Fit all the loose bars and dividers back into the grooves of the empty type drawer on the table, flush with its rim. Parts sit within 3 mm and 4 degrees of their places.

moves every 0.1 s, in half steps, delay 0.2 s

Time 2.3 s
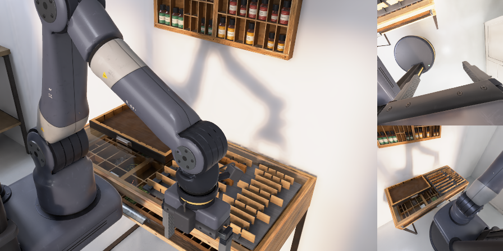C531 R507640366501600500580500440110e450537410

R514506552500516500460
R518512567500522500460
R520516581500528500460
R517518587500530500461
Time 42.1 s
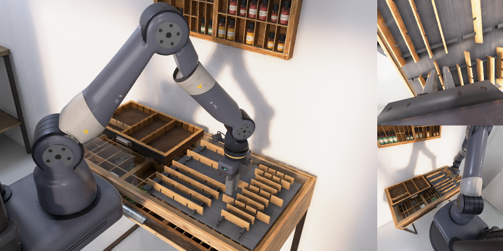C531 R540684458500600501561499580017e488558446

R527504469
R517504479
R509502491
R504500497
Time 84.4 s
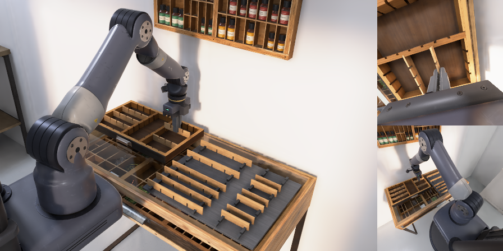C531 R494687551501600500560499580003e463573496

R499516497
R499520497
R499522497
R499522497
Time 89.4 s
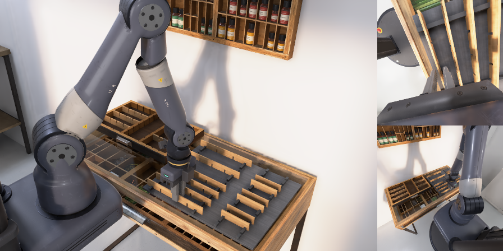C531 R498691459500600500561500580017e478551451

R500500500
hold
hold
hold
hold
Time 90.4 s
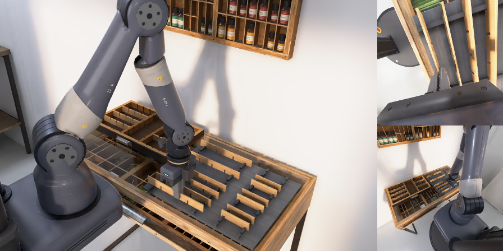C531 R498689459501600500561499579003e477550450

R475484546500516500500
R463496564500524500500
R455500580500530500500
R452500588502532501500
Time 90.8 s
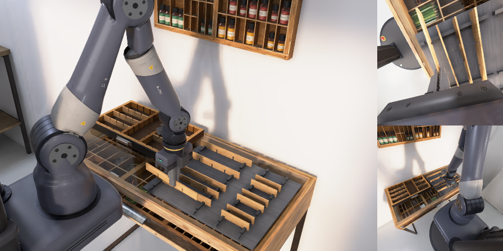C531 R494683467501600500569500573003e468545452

R450500591502532501500
R451500589502534501500
R450500591502534501500
R450500591500534500500
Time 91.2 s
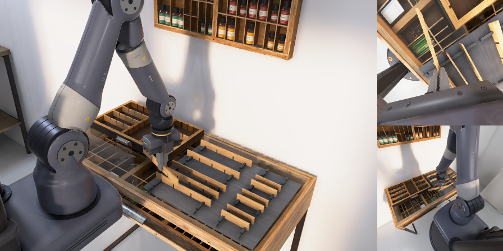C531 R483683487501600499584500554003e461546463

R450500591500534500500
R450500591502534501500
R450500591502534501500
R451500589502534501500
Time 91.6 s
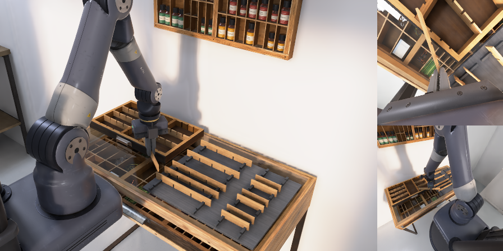C531 R472683507501600499595500531003e454549474

R452500592502534501500
R450500591502534501500
R450500591502534501500
R451500589502534501500
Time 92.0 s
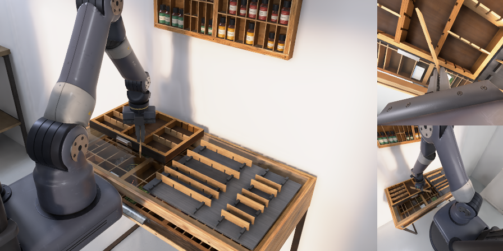C531 R461683528500600499600500506003e446553483

R453500589502532501500
R452498592500534500500
R451498589500534500500
R452500588502532501500
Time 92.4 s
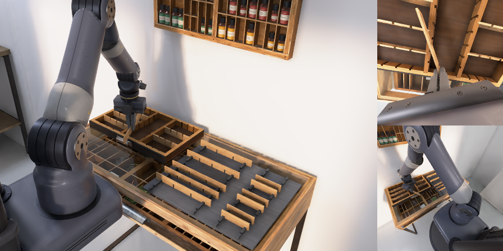C531 R450683548500600500598500480003e440560493

R452500588502532501500
R454500582502532501500
R459502573503528499500
R468502560503522499500
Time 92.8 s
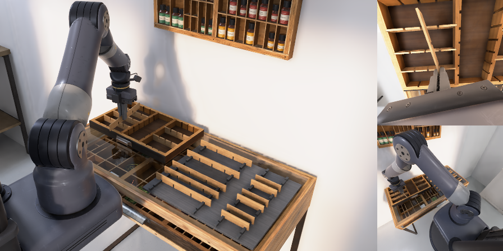C531 R439683568500600499590500456003e434570502

R475504546502518501500
R481504533502514501500
R489502521500508500500
R496500509500504500500
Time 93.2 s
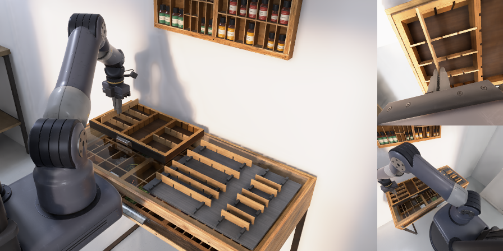C531 R432684581500600500581500442003e430580509

R499500502
hold
hold
hold
hold
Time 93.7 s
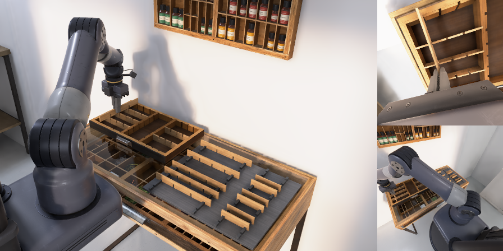C531 R431685583500600500580500440003e429583511

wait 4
R499500497
R497504496
R499510497
R501512498
R501508498
hold
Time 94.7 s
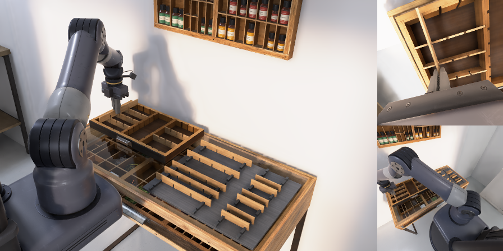C531 R430687583500600500580500440003e429583511

hold
R500508496
R500516496
R499516497
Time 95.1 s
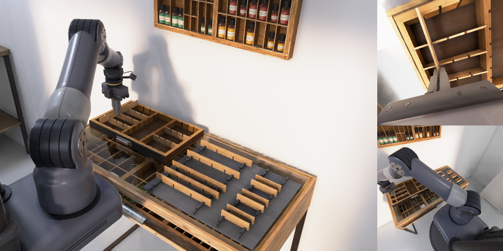C531 R430687583500600500580500440003e429584511

R501514498
hold
R499504497
R499502497499500502500
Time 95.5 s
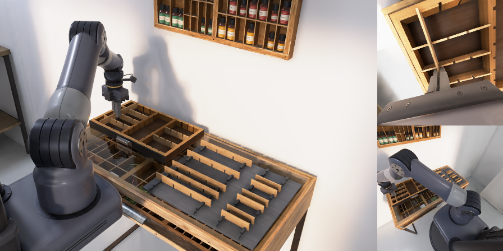C531 R430690583500600500580500440003e429586512

hold
hold
R500508496
R500514496
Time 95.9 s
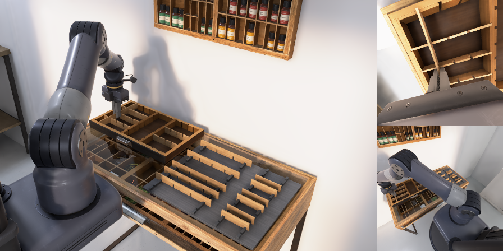C531 R430690583499600500580500440003e429586512

R499516497
R501514498
R500510496
hold
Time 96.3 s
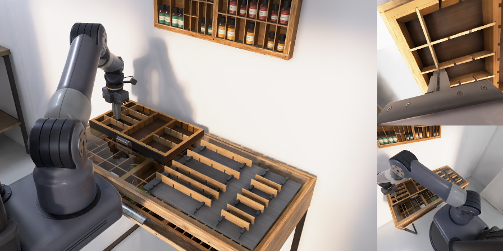C531 R430693583499600500580501440003e429587513

hold
R500508496500500500514
R500506496
hold
hold
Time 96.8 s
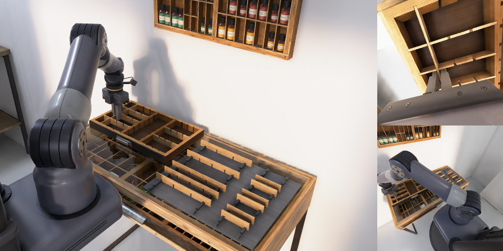C531 R430694583499600500580501440013e429588513

R501496498
R501496498
R501494498
hold
R501484498
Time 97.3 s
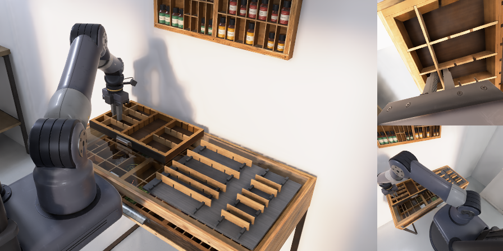C531 R430694583499600500580501440017e429588513

R501462498
R504452493500498500500
R510458485500494500500
R521476470500488500500
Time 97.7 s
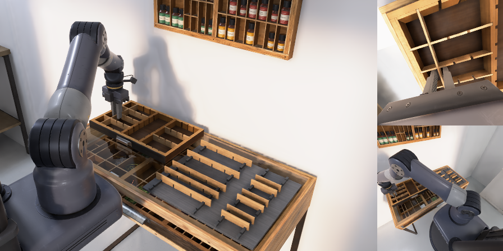C531 R430690583499600500580501440017e429585512

R534488454500482500500
R546496436500474500500
R556498423500468500500
R563496415500464500500
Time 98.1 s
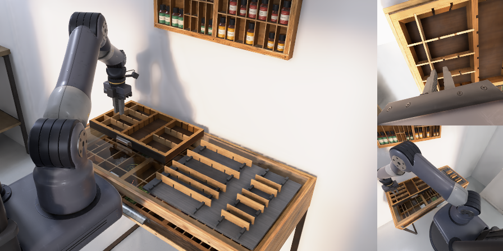C531 R435684577499600500585501447017e431577507

R564496411500464500500
R565498410498464499500
R564498411498464499500
R564498413500464500500
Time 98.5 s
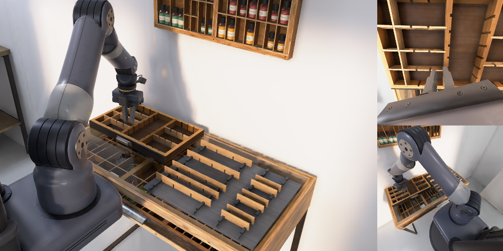C531 R448684559499600500596501471017e438566499

R564498411500464500500
R564498413500464500500
R565498414500462500500
R566498412498462499500
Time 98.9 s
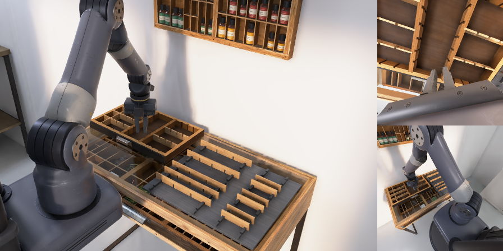C531 R463684540500600500600500498017e447559490

R564498413499464497500
R564498411501464498500
R564498411500464500500
R564498411500462500500
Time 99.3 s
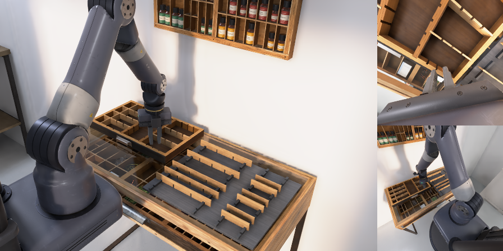C531 R477684521500600500597500526017e455554481

R563500415500464500500
R565498414498464499500
R564498411498462499500
R561500419500464500500
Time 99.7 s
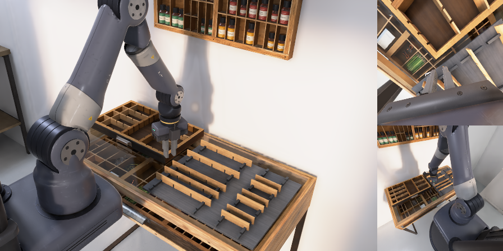C531 R491684502500600501586500551017e464551471

R553502430500470500500
R542504443501476498500
R532506454499480497500
R524506465498486499500
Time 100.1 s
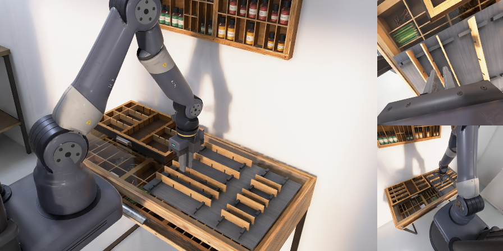C531 R505684484500600501570500572017e472551461

R515504479500492500500
R508500488500496500500
hold
hold
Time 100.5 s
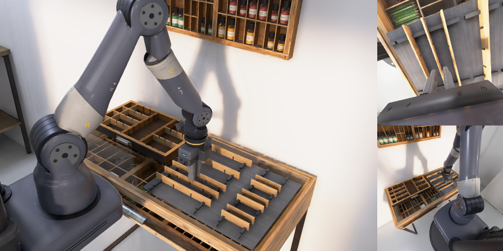C531 R510685476500600501561499579017e476552457

R500500500
hold
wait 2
R500510500
R499528502
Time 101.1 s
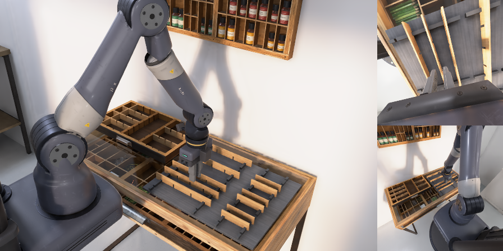C531 R511685476500600500561499579017e476552457

R497536501500498500500
R498528499
R498516499500500500483
R500508500
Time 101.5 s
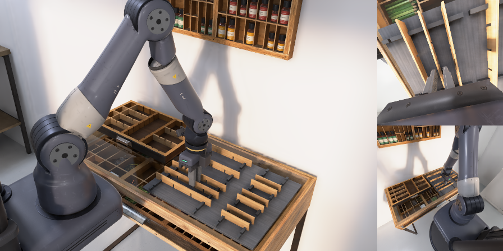C531 R511691476500600500560500580017e479555459

hold
hold
hold
hold
